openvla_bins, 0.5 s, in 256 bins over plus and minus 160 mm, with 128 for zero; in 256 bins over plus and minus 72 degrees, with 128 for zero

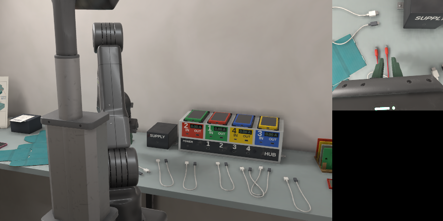R -175 139 1642, 7 78 62, 98 6 -19, 19. Base. Camera 641, 1 -96 -27

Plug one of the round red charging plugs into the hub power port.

127 134 135 130 127 128 44 128 128 128
